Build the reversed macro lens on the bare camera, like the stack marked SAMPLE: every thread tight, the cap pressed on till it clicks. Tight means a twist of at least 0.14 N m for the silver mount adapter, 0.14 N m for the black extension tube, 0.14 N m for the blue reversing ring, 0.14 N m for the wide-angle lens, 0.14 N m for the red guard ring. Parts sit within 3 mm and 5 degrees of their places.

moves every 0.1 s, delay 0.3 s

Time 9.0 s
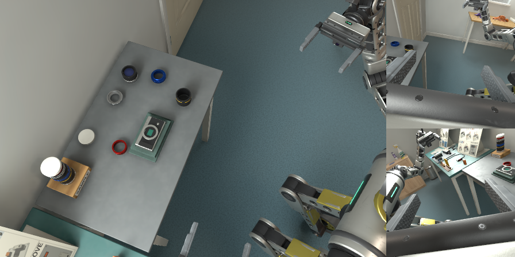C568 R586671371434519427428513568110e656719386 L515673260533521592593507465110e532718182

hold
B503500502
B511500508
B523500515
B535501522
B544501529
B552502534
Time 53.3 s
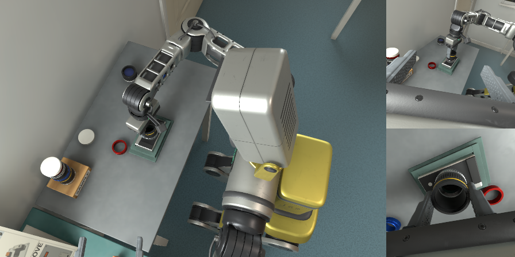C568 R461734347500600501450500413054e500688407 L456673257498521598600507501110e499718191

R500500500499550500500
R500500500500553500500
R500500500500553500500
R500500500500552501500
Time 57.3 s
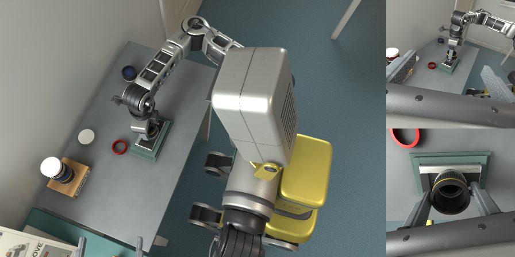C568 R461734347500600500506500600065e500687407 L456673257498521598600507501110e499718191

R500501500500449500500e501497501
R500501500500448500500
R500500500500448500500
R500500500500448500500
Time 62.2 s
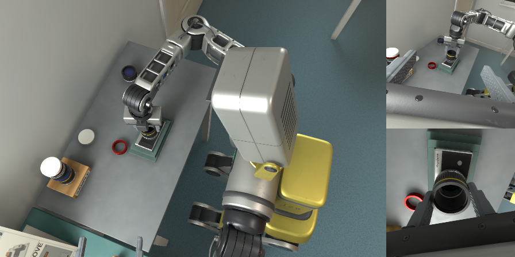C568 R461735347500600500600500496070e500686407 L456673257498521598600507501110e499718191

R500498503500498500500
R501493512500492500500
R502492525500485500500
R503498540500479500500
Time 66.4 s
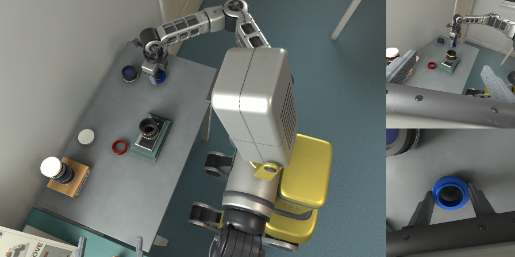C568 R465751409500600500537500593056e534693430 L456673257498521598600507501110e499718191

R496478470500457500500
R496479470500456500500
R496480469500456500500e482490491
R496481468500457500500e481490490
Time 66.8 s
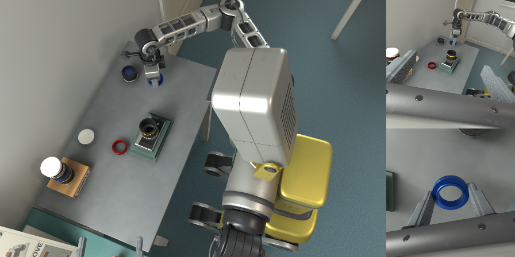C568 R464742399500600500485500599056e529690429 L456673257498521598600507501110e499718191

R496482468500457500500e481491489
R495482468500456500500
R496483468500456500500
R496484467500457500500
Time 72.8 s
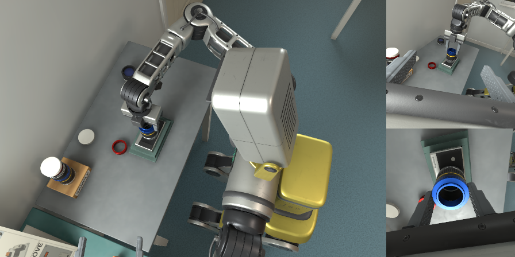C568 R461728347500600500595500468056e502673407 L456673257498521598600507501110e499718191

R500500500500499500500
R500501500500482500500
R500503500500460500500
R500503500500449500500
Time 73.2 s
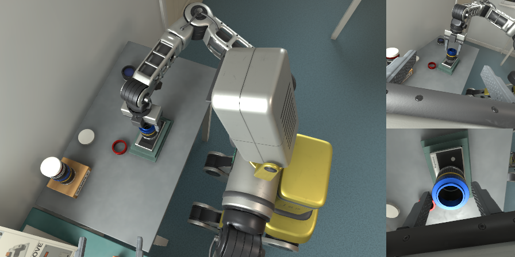C568 R461728347500600500595500469067e502673407 L456673257498521598600507501110e499718191

R500501500500447500500
R500500500500446500500
R500499500500446500500
R500500500500447500500
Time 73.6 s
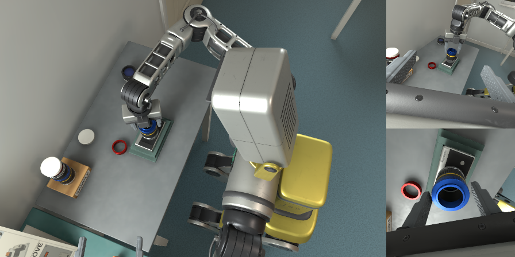C568 R461728347500600500598500518067e502675407 L456673257498521598600507501110e499718191

R500500500500447500500
R500500500500447500500
R500500500500447500500
R500500500500446500500e500500500
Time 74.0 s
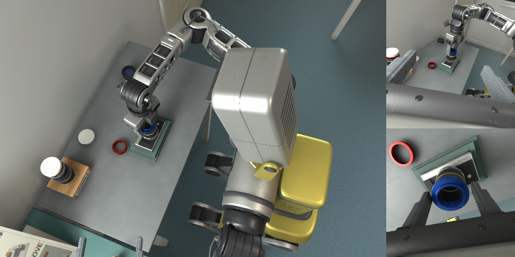C568 R461728347500600500554500584067e501678407 L456673257498521598600507501110e499718191

R500500500500446500500
R500499499500447500500
R500500499500447500500
R500500500500446500500
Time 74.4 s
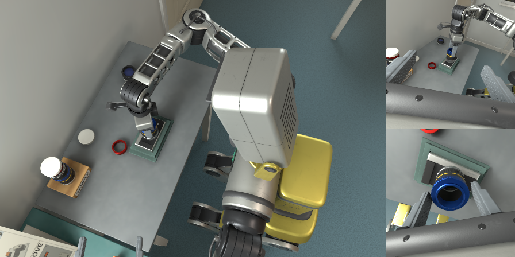C568 R461728347500600500466500594067e501679407 L456673257498521598600507501110e499718191

R500500500500446500500
R500500500500447500500
R500500500500447500500
R500500500500447500500
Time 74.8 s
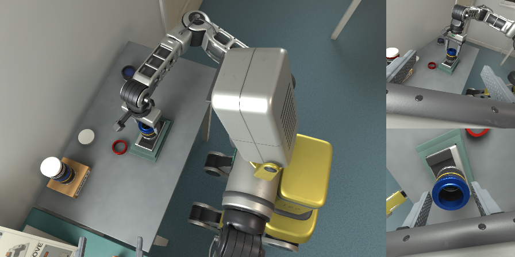C568 R461728347500600500408500539067e501681407 L456673257498521598600507501110e499718191

R500500500500447500500
R500500500500446500500
R500500500500448500500
R500500500500465500500e500499500
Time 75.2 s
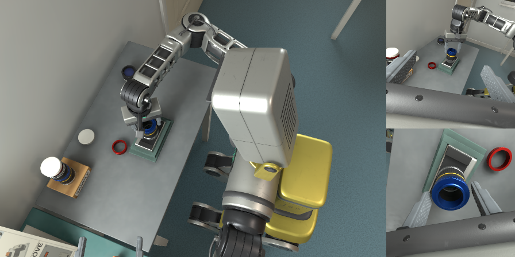C568 R461728347500600500405500470067e500683407 L456673257498521598600507501110e499718191

R500499500500486500500
hold
R500500500500500500460
R500500500500501500460
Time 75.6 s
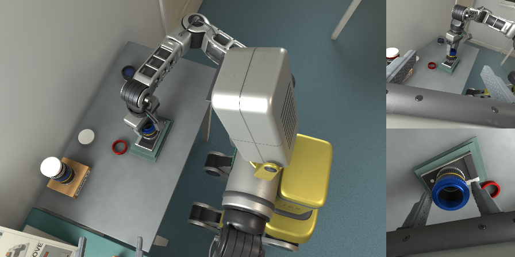C568 R461728347500600500448500414067e500683407 L456673257498521598600507501110e499718191

R500500500500501500490
R500500500500500500490
R500500500500501500490
R500500500500518500500
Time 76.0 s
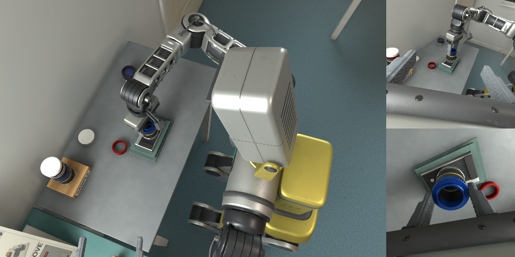C568 R461728347500600500449500414056e500683407 L456673257498521598600507501110e499718191

R500500500500540500500
R500500500500550500500
R500500500500552500500
R500501500500553500500
R500501500500553500500e502495502
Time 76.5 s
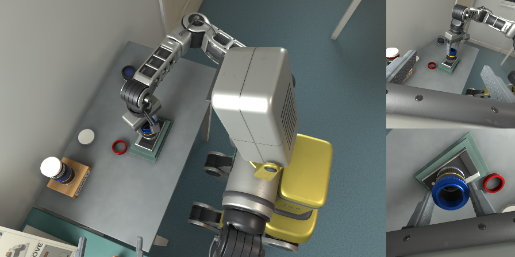C568 R461728347500600500433500426056e500683407 L456673257498521598600507501110e499718191

R500501501500553500500
R500501501500553500500
R500501500500553500500
R500501500500553500500
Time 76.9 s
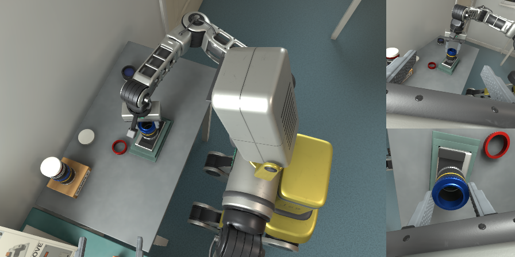C568 R461728347500600500400500507056e500681407 L456673257498521598600507501110e499718191

R500501500500552500500
R500501500500552500500
R500501500500553500500
R500501500500553500500e502493501
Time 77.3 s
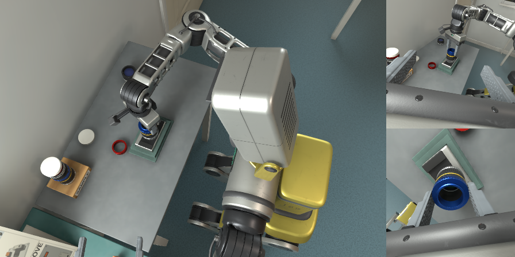C568 R461728347500600500436500577056e501680407 L456673257498521598600507501110e499718191

R500501500500553500500
R500501500500553500500
R500501500500553500500
R500501500500553500500
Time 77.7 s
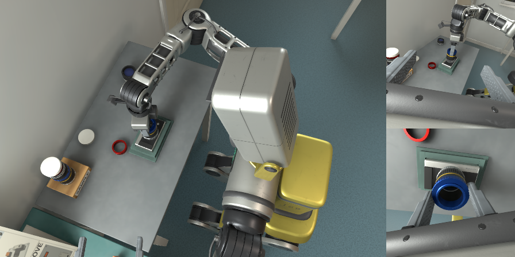C568 R461728347500600500501500600056e501678407 L456673257498521598600507501110e499718191

R500501500500552500500
R500501500500552500500
R500501500500553500500
R500501500500552500500
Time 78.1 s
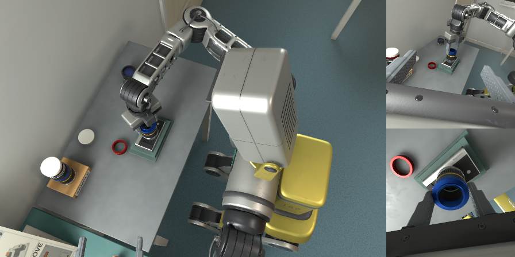C568 R461728347500600500580500560056e501677407 L456673257498521598600507501110e499718191

R500501500500535500500
R500501500500513500500
hold
R500501500500500500500
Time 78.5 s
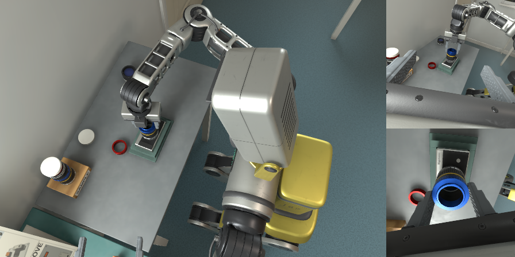C568 R461728347500600500599500485056e502675407 L456673257498521598600507501110e499718191

hold
R500501500500500500514
R500501500500499500511
R500500500500499500500
hold
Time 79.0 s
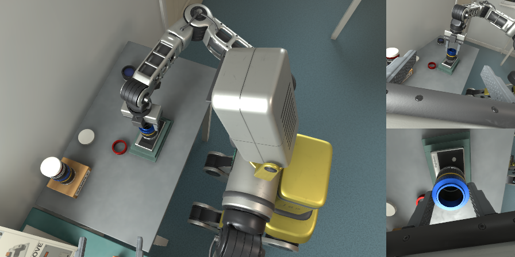C568 R461728347500600500596500473056e502675407 L456673257498521598600507501110e499718191

R500500499500499500500
R500500500500482500500
R500500500500461500500
R500500500500451500500e500500500
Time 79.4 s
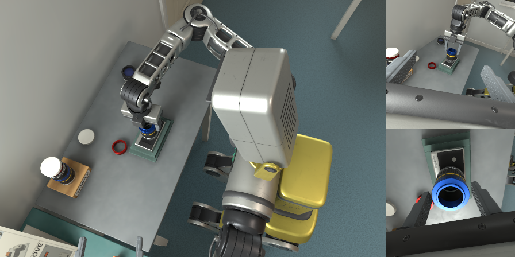C568 R461728347500600500597500474067e502675407 L456673257498521598600507501110e499718191

R499500500500449500500
R499500500500449500500
R500501500500449500500
R500500500500448501500
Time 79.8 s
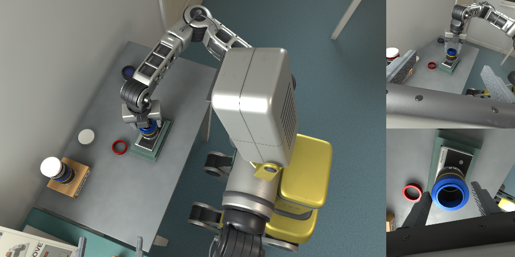C568 R461728347500600500598500522067e502675407 L456673257498521598600507501110e499718191

R500500500500448500500
R500500500500449500500
R500500500500449500500
R501500500500448500500
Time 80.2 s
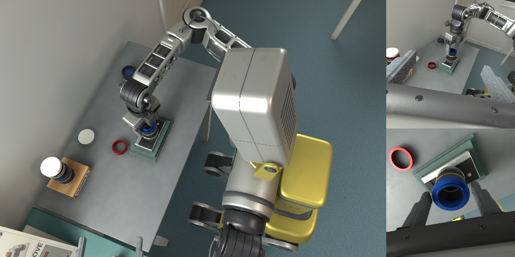C568 R461728347500600500553500585067e501677407 L456673257498521598600507501110e499718191

R500500500500448500500
R500500500500449500500
R500500500500449500500
R500501500500448500500
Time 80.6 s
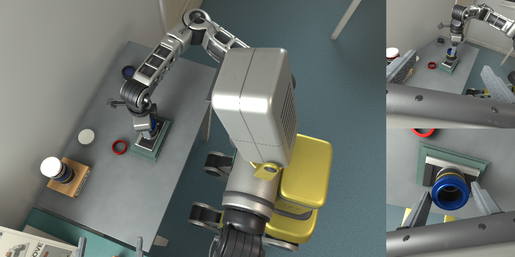C568 R461728347500600500478500598067e501680407 L456673257498521598600507501110e499718191

R500501500500448500500e500500500
R500500500500449500500
R500500500500449500500
R500500500500449500500
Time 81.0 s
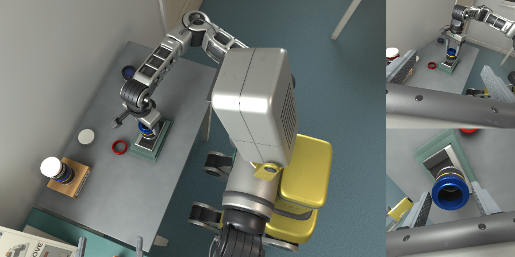C568 R461728347500600500421500561067e501681407 L456673257498521598600507501110e499718191

R500500500500449500500
R500500500500448500500
R500500500500450500500
R500500500500466500500
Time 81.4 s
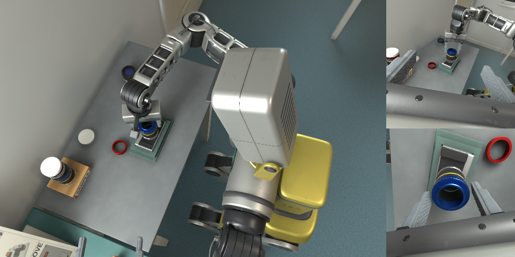C568 R461729347500600500401500487067e500682407 L456673257498521598600507501110e499718191

hold
R500500500500498500500
R500500500500500500493
hold
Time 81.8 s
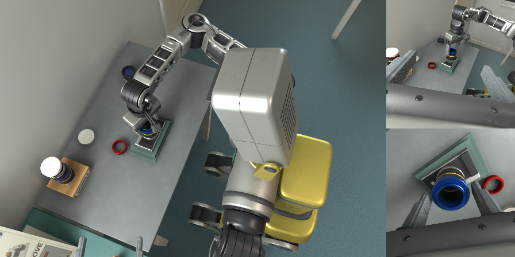C568 R461728347500600500438500421067e500684407 L456673257498521598600507501110e499718191

R500500500500500500493
hold
R500500500500500500493
hold
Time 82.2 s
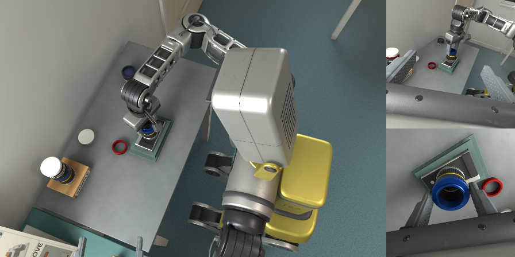C568 R461728347500600500440500420060e500684407 L456673257498521598600507501110e499718191

R500500500500502500500
R500500500500519500500
R500500500500541500500
R500500500500553500504
R500500500500555500500e502494502
R500501500500555500500
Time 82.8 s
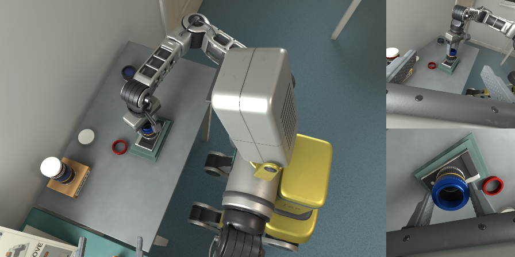C568 R461728347500600500432500427056e500683407 L456673257498521598600507501110e499718191

R500501499499556500500
R500501499499555500500
R500501500500556500500
R500500500500555500500
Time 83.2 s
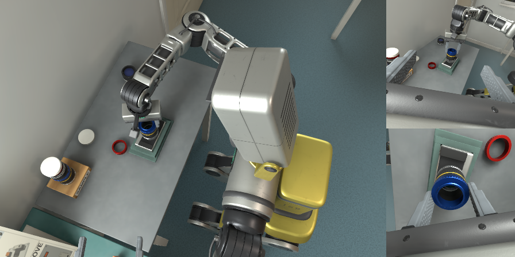C568 R461728347500600501401500489056e501682407 L456673257498521598600507501110e499718191

R500500500500555500500
R500500500500556500500
R500500500500555500500e501494500
R500500500500555500500
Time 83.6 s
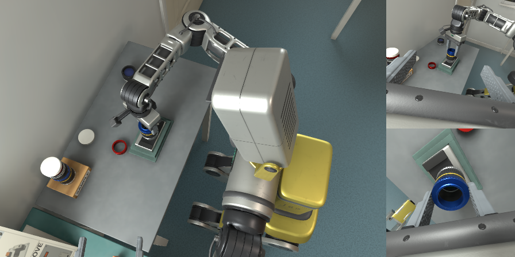C568 R461729347500600500432500573056e501681407 L456673257498521598600507501110e499718191

R500501500500555500500
R500501500500555500500
R500501500500555500500
R500501500500555500500
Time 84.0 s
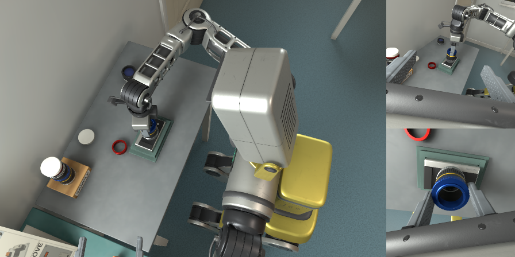C568 R461729347500600500499500600056e501679407 L456673257498521598600507501110e499718191

R500500501500556500500
R500500501500547500500
R500500501500538500500e501494500
R500500500500531499500
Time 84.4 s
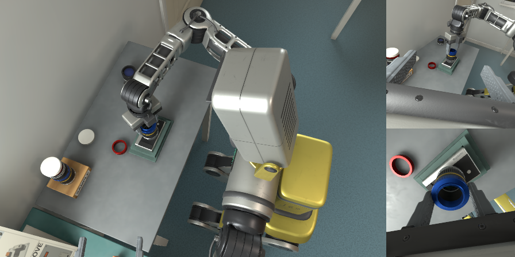C568 R461729347500600500580500560056e501677407 L456673257498521598600507501110e499718191

R500500500500524500500
R500500500500516500500
R500500501500507500504
hold
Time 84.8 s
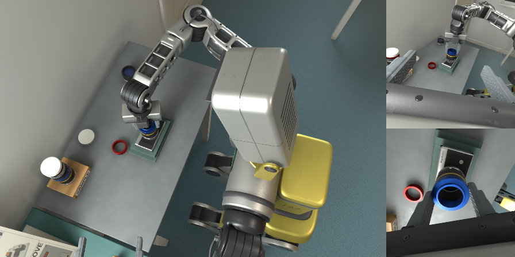C568 R461729347500600500600500506057e501675407 L456673257498521598600507501110e499718191

hold
hold
R500500500
hold
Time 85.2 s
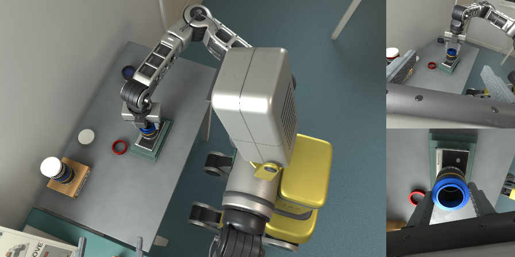C568 R461729347500600500600500493057e502675407 L456673257498521598600507501110e499718191

R500500500500502500504
hold
hold
R500500500500501500524
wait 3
R499496501500498502500 L500500505500500500471
R498485504500490506500 L501499517
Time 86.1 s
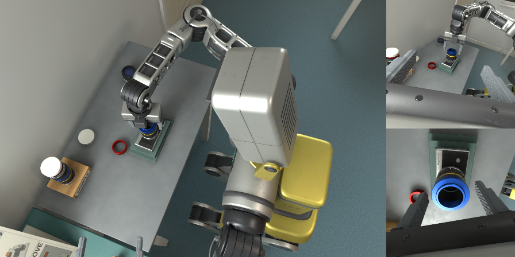C568 R461729347500600500600500493081e502675407 L456673257498521598600507501110e499718191

R495478513501481511500 L501497532
R490479529502473516500 L502496546
R488486537504471517500 L502497548
R491495531504478513500 L501498537
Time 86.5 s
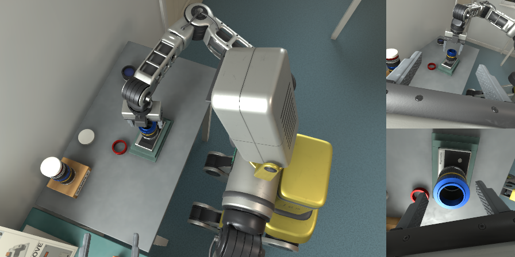C568 R461727347498600500600502495081e503674408 L456673259498521598600507501092e499717191

R494501522504484509500 L500498526
R494503520504487508500 L501498523e500472493
R494503520504488508500 L501498523
R495503519504488508500 L500498521500499499500e497474497
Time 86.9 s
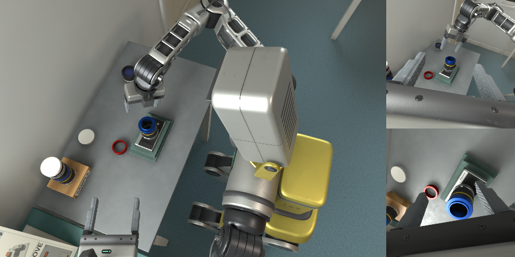C568 R457719360475597499591524533081e514674419 L456671278498522598600506500081e496708189

R495504516504489507500e517504510 L499498518498498497500e490487503
R496505514504490506500 L500499516497497496500e484498508
R496504514504491506500 L500500515497496495500
R496505515504492506500 L499500515496496494500
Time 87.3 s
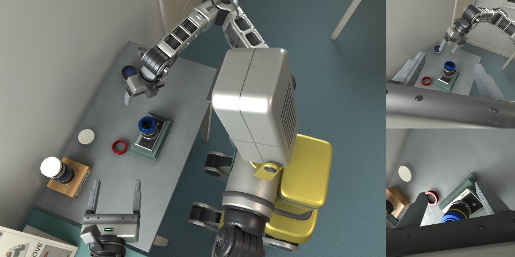C568 R454721370462593498577533555081e522678425 L456671289498522598600506501081e495696186

R496504514504491506500 L500500516496496495500e476506517
R496504514505491506500 L500500516496496495500e477506517
R494507520507488509500 L500500522494493491500e470502524
R491511530511482514500 L499501532490488485500e460492534
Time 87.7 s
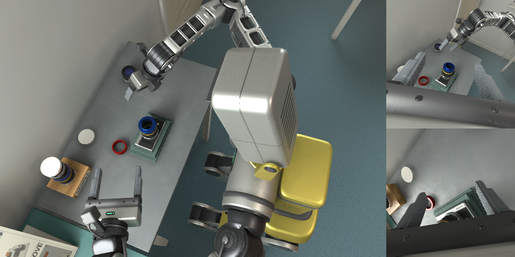C568 R452723376454589497565536567081e528680428 L456670296495527596600498506081e487696191

R490514537515478517500 L499501540487483481500
R489516541518477519500 L499500544486479479500
R488517542521477520500 L499499546486476478500
R490517539521480518500 L499500548487473479500
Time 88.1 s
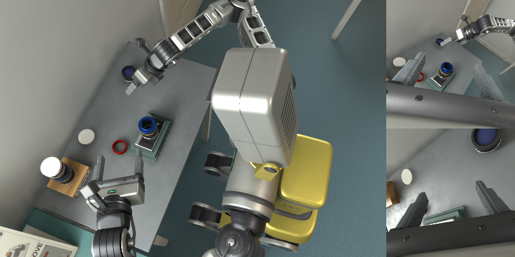C568 R450725383445583497549536580081e538683432 L456671304490535593598488515081e473696202

R492514532518484516500 L500500547488472481500
R494510523513489512500 L500500541490474485500
R497507514509494507500 L500500533492478488500
R498503506504497503500 L500500523495483492500
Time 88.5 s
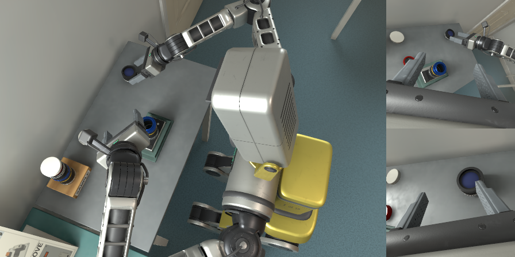C568 R444733401425566495509518598081e552690434 L455671324477559578580466549081e457679228

R499501502501499501500 L500500515497489495500
L500500507499495497500
hold
R500499500
